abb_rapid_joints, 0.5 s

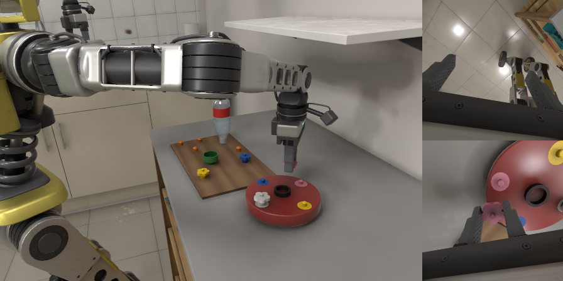R joints 95 74 -110 83 -87 74 -102, 429 -481 77, 0 0 -100, -94 -35 -1, 31. L joints -10 121 19 99 122 -92 18, 374 402 323, 0 0 -100, 0 -100 0, 110. Torso joints 424. Base. Camera -189 -830 450, 65 65 -40, 68 -73 -7
T_ROB_R: MoveAbsJ [95.2,74.1,-110.5,83.5,-86.6,74.5,-101.6], vmax, fine, tool0;
T_ROB_R: g_MoveTo 31.5;
T_ROB_L: MoveAbsJ [-9.6,121.2,18.9,99.3,121.6,-91.8,17.7], vmax, fine, tool0;
T_ROB_L: g_MoveTo 110.0;
Set_torso [424.2];
Set_base [0.0,0.0,0.0];

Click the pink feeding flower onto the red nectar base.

T_ROB_R: MoveAbsJ [94.4,75.9,-109.8,78.8,-85.8,74.8,-108.0], vmax, fine, tool0;
T_ROB_R: g_MoveTo 0.0;
Set_base [0.1,0.0,0.0];
